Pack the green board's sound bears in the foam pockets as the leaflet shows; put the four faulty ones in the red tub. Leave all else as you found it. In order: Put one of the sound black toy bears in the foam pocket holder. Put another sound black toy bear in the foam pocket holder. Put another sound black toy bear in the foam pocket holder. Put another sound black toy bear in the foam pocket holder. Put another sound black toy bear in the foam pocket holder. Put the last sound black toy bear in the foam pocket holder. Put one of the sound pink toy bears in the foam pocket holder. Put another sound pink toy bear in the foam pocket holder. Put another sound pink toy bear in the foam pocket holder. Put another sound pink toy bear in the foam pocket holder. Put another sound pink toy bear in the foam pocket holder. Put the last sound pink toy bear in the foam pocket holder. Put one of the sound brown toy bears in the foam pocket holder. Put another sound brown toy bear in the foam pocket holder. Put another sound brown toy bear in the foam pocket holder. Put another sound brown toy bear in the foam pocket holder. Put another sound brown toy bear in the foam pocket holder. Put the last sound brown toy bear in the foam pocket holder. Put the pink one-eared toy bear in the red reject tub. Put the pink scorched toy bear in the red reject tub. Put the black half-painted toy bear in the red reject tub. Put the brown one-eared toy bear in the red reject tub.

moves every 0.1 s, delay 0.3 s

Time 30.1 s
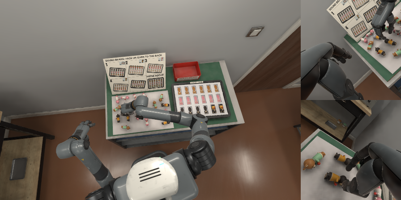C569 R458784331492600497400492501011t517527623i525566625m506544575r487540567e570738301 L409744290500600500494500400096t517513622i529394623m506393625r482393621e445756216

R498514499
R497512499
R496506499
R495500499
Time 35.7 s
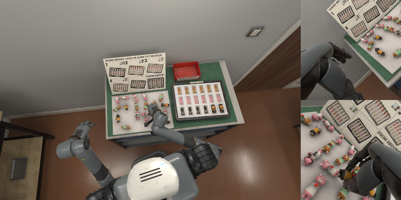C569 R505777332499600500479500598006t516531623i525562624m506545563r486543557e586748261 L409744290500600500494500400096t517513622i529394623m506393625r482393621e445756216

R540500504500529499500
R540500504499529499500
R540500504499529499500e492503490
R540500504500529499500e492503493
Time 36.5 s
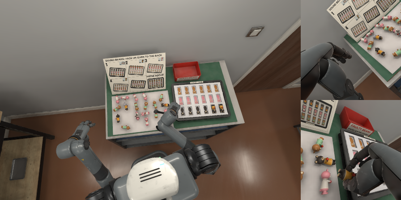C569 R538776335499600500559500581006t516531623i525562624m506545563r486543557e579751248 L409744290500600500494500400096t517513622i529394623m506393625r482393621e445756216

R540500504500529500500e488505506
R540500503499529500500e489504510
R540500504499528499500
R542499504500528499500
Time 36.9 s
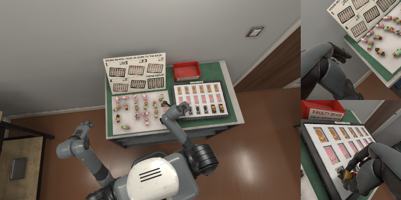C569 R555776337500600500587500549006t516531623i525562624m506545563r486543557e574753248 L409744290500600500494500400096t517513622i529394623m506393625r482393621e445756216

R548499505500528499500e479506516
R554499506500527499500e474506519
R555502505499521499500e487502518
R553505504500514499500t503510497e505498513
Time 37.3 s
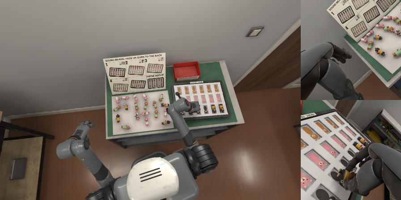C569 R573776339499600500600501509006t516531623i525562624m506545563r486543557e567755254 L409744290500600500494500400096t517513622i529394623m506393625r482393621e445756216

R541508503500507499500
R526509502
R511506501
R503502500t502508498i499492498
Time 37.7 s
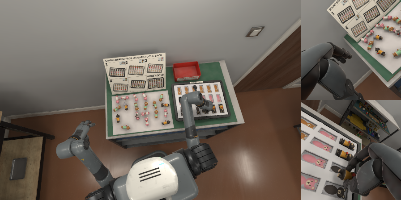C569 R596777341499600500598500482006t516531623i525562624m506545563r486543557e566755259 L409744290500600500494500400096t517513622i529394623m506393625r482393621e445756216

Rt502504499i499495499
Ri500496499m500500502r500500501
R500501500t502503500m500500503r500499502
R498506501
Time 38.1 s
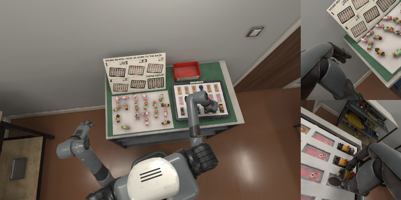C569 R600779341500600499598500481006t517531623i525563625m506545563r486543557e567754259 L409744290500600500494500400096t517513622i529394623m506393625r482393621e445756216

R496512501500499500500t501504499m500500502r500499502
R497515501499498500500
R498514500i500497499
R499510500t500501500i500499500r500500499
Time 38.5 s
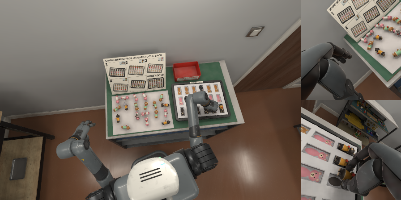C569 R600781341500600500598500482008t518530624i525563625m506545566r487542559e566755259 L410744290500600500494500400096t517513622i529394623m506393625r482393621e445756216

R500505500t500499500i500501500m500500499
R501502500t500498500i500501500
R500500500t500498500i500502500
Rt500497500i500502500
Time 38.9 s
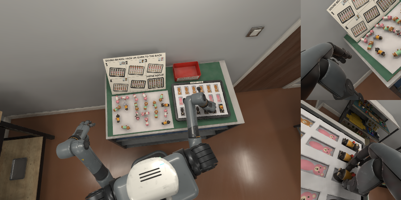C569 R599786341500600499599500483008t517529623i525564625m506545567r487541559e566755258 L409744290500600500494500400096t517513622i529394623m506393625r482393621e445756216

Rt500494500i500505500m500500502r500500502
Rt500494500i501505500m500499505r500499505
Rm500500506r500499506
Ri500502500m500500505r500499505
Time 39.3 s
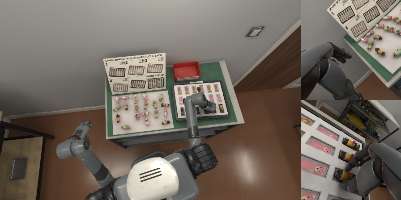C569 R599786341500600499599500483012t517527623i525566625m506544566r487541559e566755258 L409744290500600500494500400096t517513622i529394623m506393625r482393621e445756216

R500498500m500500504r500500503
R500490500
R497481500500499500500t500501500i500499500r500500501
R484478502500495500500t500505499i500495499
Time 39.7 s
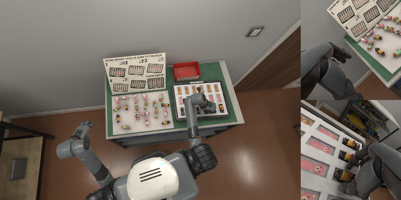C569 R599786341500600499599500483019t517522623i526571625m506544573r487540565e566755258 L409744290500600500494500400096t517513622i529394623m506393625r482393621e445756216

R471480503500491500500t500502500i500498500e498500501
R467489503500487500500t500503500i500497500e500500495
R471497503500484500500t499499501i500501501
R475502503500482500500i500501500
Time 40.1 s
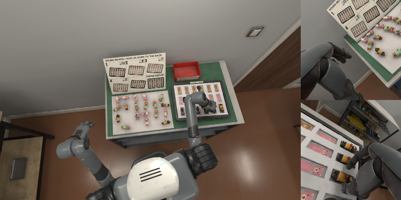C569 R595779342500600499599500488016t517524623i525568625m506544574r487540566e565755259 L410744290500600500494500400096t517513622i529394623m506393625r482393621e445756216

R477503502500482500500t500499500
R477502502500482501500
R477502503500482501500e513497490
R477502503500481500500e516496491
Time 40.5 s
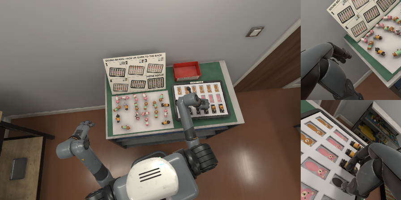C569 R582777343501600499599499512016t517524624i525568625m506544574r487540566e566755254 L409744290500600500494500400096t517513622i529394623m506393625r482393621e445756216

R478503502500481500500e512497491
R478502502500482501500e508498492
R478502503500482501500e508497494
R477502503500482501500e508497495
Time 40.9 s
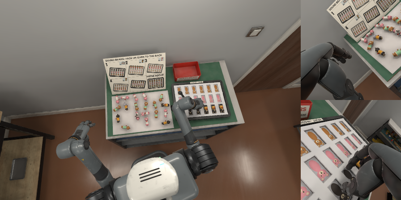C569 R573778345501600499592499539016t517524623i526569625m506544574r487540566e571753250 L409744290500600500494500400096t517513622i529394623m506393625r482393621e445756216

R478502502501482500500
R478502502501482500500
R477502503500482501500
R477502503500482501500
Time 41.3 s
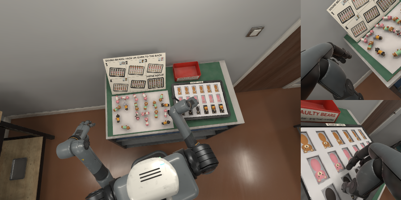C569 R563779346501600499578500562016t517524623i526569625m506544574r487540566e575752248 L409744290500600500494500400096t517513622i529394623m506393625r482393621e445756216

R478502503500482501500
R478502502500482501500
R477502502501482500500
R472503503501482500500e508498507
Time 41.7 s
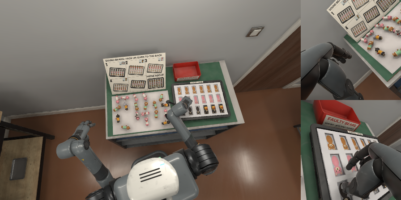C569 R553780347501600500559500581016t517524623i526569625m506544574r487540566e578751248 L409744290500600500494500400096t517513622i529394623m506393625r482393621e445756216

R469503504500484501500e505499511
R472503504500489501500
R479502503500495501500
R489501501
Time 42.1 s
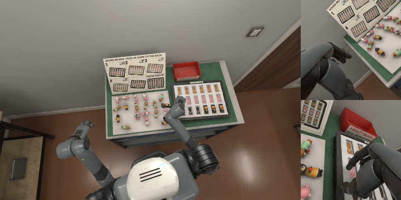C569 R542781348501600500536500593016t517524623i526569625m506544574r487540566e581750251 L409744290500600500494500400096t517513622i529394623m506393625r482393621e445756216

R496499500500500500500
hold
R501500500
hold
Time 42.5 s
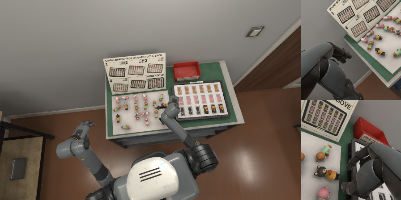C569 R535782349500600500529500596016t517524623i526569625m506544574r487540566e579751253 L409744290500600500494500400096t517513622i529394623m506393625r482393621e445756216

hold
R485504504t500498500i500502500
R471509507
R468513508t500498500i500502500
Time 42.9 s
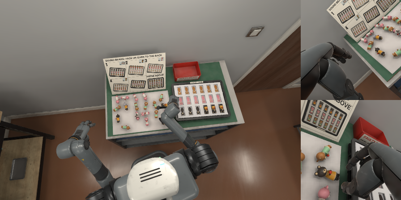C569 R535782349500600500529500596016t517524623i526569625m506544574r487540566e579751253 L409744290500600500494500400096t517513622i529394623m506393625r482393621e445756216

R474515507
R485517504
R495518501t500503500i500497500
R500515500t500505500i500495500
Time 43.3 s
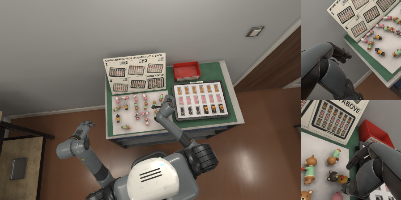C569 R524786352500600500529500596019t517522623i526571625m506544574r487540566e571753259 L409744290500600500494500400096t517513622i529394623m506393625r482393621e445756216

R501511500t500505500
R500506500t500499500i500495500
Ri500495500
Rt500503499i500498499
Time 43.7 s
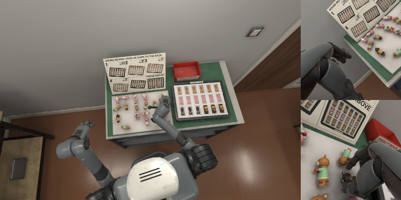C569 R522793353500600500529500596014t517525623i525568625m506544574r487540566e570754259 L409744290500600500494500400096t517513622i529394623m506393625r482393621e445756216

Rt501508499i500495498m500500499r500500498
R501499499t501510498i500493497m500500497r500500497
R500490500r500500497
R502479500500499500500i499492498m500500497r500500497e504499504
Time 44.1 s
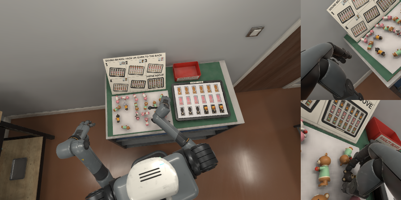C569 R522794353500600500529500596013t517524623i525565625m506544574r487540566e570754258 L409744290500600500494500400096t517513622i529394623m506393625r482393621e445756216

R509466498500495500500m500500497r500500497e513496502
R519459495500490500500t501508499m500500497r500500497e522493498
R528470492500482500500t501509498i499491497m500500497r500500497
R532485491500476500500t502509498m500500497
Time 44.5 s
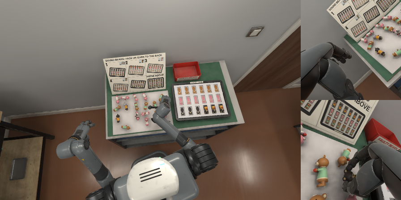C569 R522788353500600500528500596012t516526623i525565624m506544571r487540562e573753259 L409744290500600500494500400096t517513622i529394623m506393625r482393621e445756216

R532494491500473500500t502510498i499490497m500500497r500501498
R531497492500473500500i499491498m500500497r500501498
R530499492500473500500
R529499492500473500500
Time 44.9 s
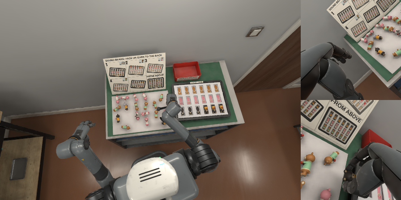C569 R534777349500600500499500600011t516526623i525564624m506544567r487540559e590746253 L409744290500600500494500400096t517513622i529394623m506393625r482393621e445756216

R530498492500473500500i499490497m500501499r500501499
R530499492500473500500
R530499491500472500500
R530499491499473500500
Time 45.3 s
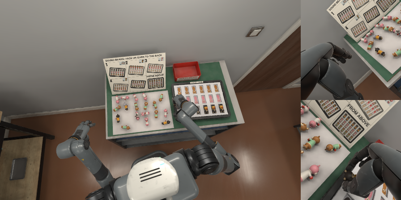C569 R547777346500600500460500591011t516527623i525565625m506544564r487541557e607731248 L409744290500600500494500400096t517513622i529394623m506393625r482393621e445756216

R531499492499473500500e521460506
R531499493499473500500
R531499492499473500500
R532499492499474500500
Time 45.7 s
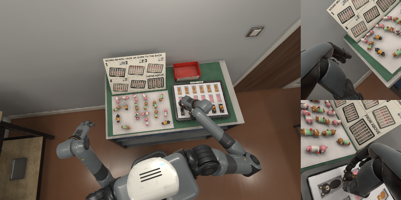C569 R560776342501600500427500568012t516527623i525564625m506545564r487542557e620712249 L409744290500600500494500400096t517513622i529394623m506393625r482393621e445756216

R536502491500476500500
R538505490499480500500
R531508491499488500500
R521509494499495500500
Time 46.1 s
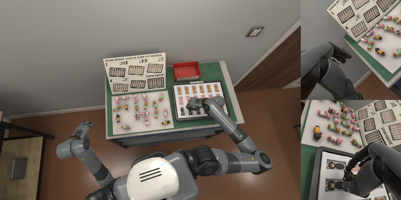C569 R573775339500600501406500534012t516527623i525564625m506545564r487542557e622705251 L409744290500600500494500400096t517513622i529394623m506393625r482393621e445756216

R511507496
hold
Rt503510498r500501500
hold
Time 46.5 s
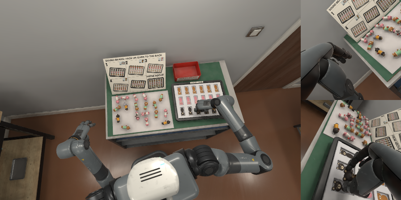C569 R585778336500600501402500519012t516527623i525564625m506545564r487542557e622706250 L409744290500600500494500400096t517513622i529394623m506393625r482393621e445756216

R500501500
R501507501500499500500
R501513502500498500500
R501515501500498500500
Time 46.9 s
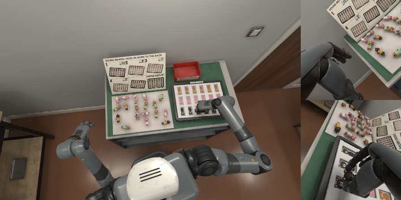C569 R585779336500600500402500520012t516527623i525564625m506545564r486543557e622706250 L409744290500600500494500400096t517513622i529394623m506393625r482393621e445756216

R501515500500498500500t502507499i499493498
R500510500t501503499i500497499
R500505500t500499500i500501500
Rt500499500i500501500
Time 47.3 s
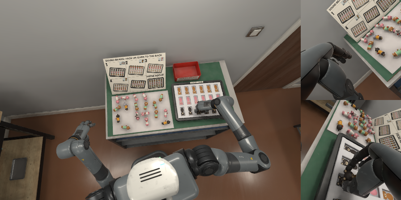C569 R585784336500600500401500517012t517527623i525564625m506545564r486543557e621709253 L409744290500600500494500400096t517513622i529394623m506393625r482393621e445756216

Rt500498500i500502500
R500500500t500498500i500502500
Rt500495500i500505500m500500502r500499501
Rt500497500m500499505r500499505
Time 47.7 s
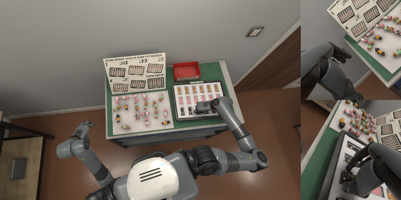C569 R585786336500600500401500516015t517525623i525566625m506545564r486543557e621710253 L409744290500600500494500400096t517513622i529394623m506393625r482393621e445756216

Rm500500506r500497506
R500498500t500499500i500502500m500500506r500498507
R500489500m500500505r500499505
R496479500t501503500i500497500m500499505r500500504
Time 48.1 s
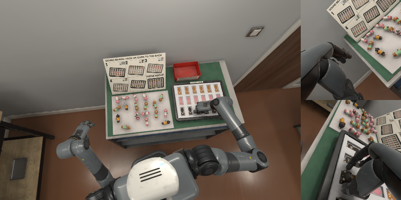C569 R585786336500600500401500516020t516521623i526571625m506544567r487542560e621710253 L409744290500600500494500400096t517513622i529394623m506393625r482393621e445756216

R478476499t500505500i499495500
R457480498t500505500e503492505
R442489498t500501500i500499500e502495512
R435498497t501503499i500496499m500500499r500500499
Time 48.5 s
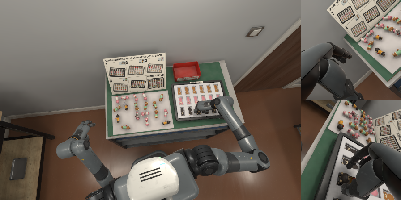C569 R584780336500600500401500516019t517522623i526570625m506544574r487540566e622707252 L409744290500600500494500400096t517513622i529394623m506393625r482393621e445756216

R433502497500499501500t500501500i500498500m500501500r500501500
R433503498t500501500i500498500r500501500
R432503498t500505499i500495499m500500499r500500499
R432502497t500499500i500499500m500499500r500499500
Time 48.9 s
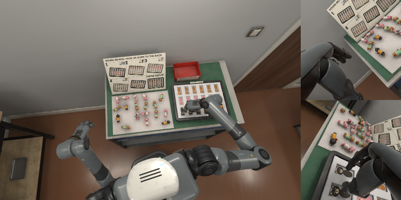C569 R559777335501600500401501516012t517526623i525566624m506543574r487540566e621707260 L409744290500600500494500400096t517513622i529394623m506393625r482393621e445756216

R432502497t500503499i500497499m500500499r500500499
R432502497t500499501i500503501m500500501r500500501
R432502498500499501500t500499501e463540528
R432503498
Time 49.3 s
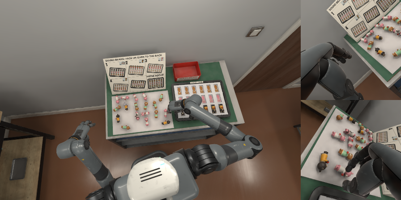C569 R530778334500600499401501516009t517528623i525563624m506544574r487540566e615716274 L409744290500600500494500400096t517513622i529394623m506393625r482393621e445756216

R432503498
R432503497
R432503497501499500500
R432503497
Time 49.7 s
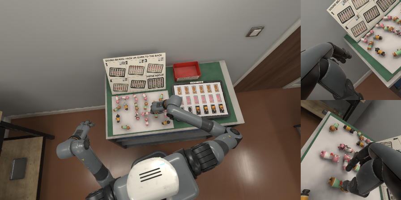C569 R501780333500600499401500515011t517527624i525565625m506544575r487540567e598732286 L409744290500600500494500400096t517513622i529394623m506393625r482393621e445756216

R432503498
R433503497
R437502497
R444502498
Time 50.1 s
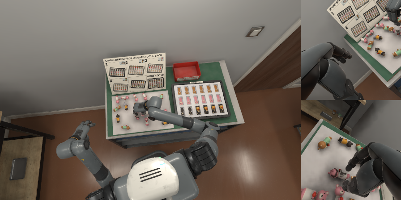C569 R472781332501600499401501514011t517527624i525565625m506544575r487540567e574740296 L409744290500600500494500400096t517513622i529394623m506393625r482393621e445756216

R458502498
R473501499
R487501500
hold
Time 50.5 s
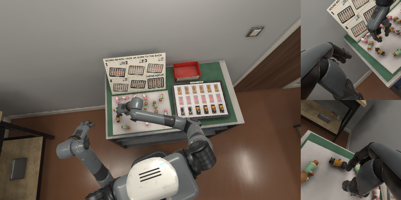C569 R447782332501600499401501514011t517527624i525565625m506544575r487540567e553741301 L409744290500600500494500400096t517513622i529394623m506393625r482393621e445756216

hold
hold
R497503495501500498500
R494506489501501496500
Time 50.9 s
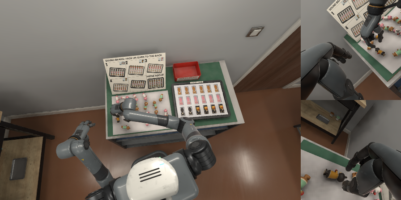C569 R442782331500600500401500514011t517527624i525565625m506544575r487540567e550741301 L409744290500600500494500400096t517513622i529394623m506393625r482393621e445756216

R490508483501501494500
R489510482501501493500
R493513488501501495500
R498514496
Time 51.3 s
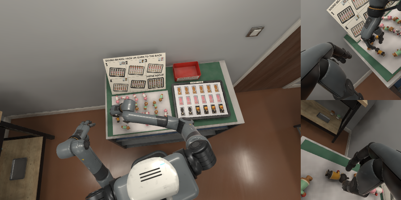C569 R440784328504600500401504515011t517527624i525565625m506544575r487540567e546742300 L409744290500600500494500400096t517513622i529394623m506393625r482393621e445756216

R502514500
R504511501500500500500
R505506501
R505501500
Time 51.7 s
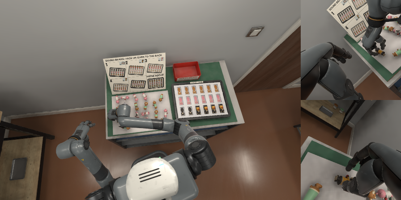C569 R438789324510599502402510516011t517527624i525565625m506544575r487540567e543742299 L409744290500600500494500400096t517513622i529394623m506393625r482393621e445756216

R506498500
R508497501
R510497502
R510498502
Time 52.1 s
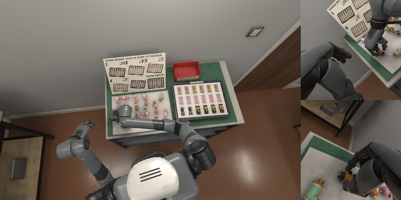C569 R440791324510599502402510516011t517527624i525565625m506544575r487540567e545743298 L409744290500600500494500400096t517513622i529394623m506393625r482393621e445756216

R510500501
R510500501
R510500501
R509499501
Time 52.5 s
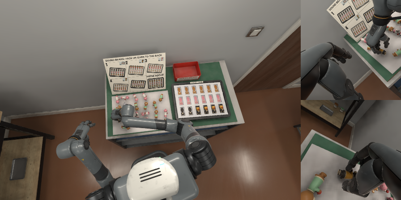C569 R444790325510599502402510516011t517527624i525566625m506544575r487540567e549743298 L409744290500600500494500400096t517513622i529394623m506393625r482393621e445756216

R507495501
R504490502t500498500i500502500
R500485509499500504500t500497500i500504500
R498483517499500508500t500497500
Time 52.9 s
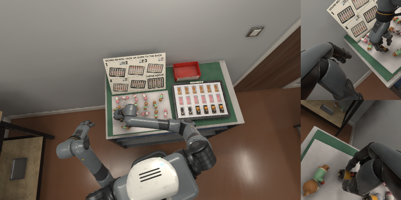C569 R448790326510599501402510516011t517527624i525566625m506544575r487540567e553743298 L409744290500600500494500400096t517513622i529394623m506393625r482393621e445756216

R497486516499500507500
R498491512499500505500
R499495506
hold
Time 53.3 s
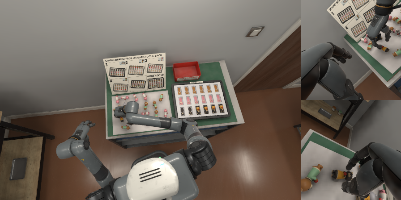C569 R448784330503600501401503516016t517524624i526569625m506544575r487540567e554742300 L409744290500600500494500400096t517513622i529394623m506393625r482393621e445756216

hold
hold
R498505493500496500500
R495510486500492500500
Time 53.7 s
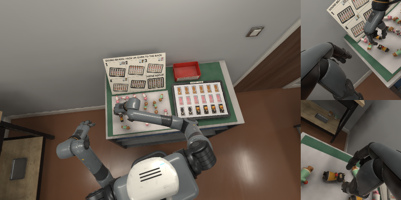C569 R447782332500600500401500516016t517524624i526569625m506544575r487540567e555742300 L409744290500600500494500400096t517513622i529394623m506393625r482393621e445756216

R494514485500490500500
R495515488500491500500
R498518493500495500500
R499518497t500504500i500497500
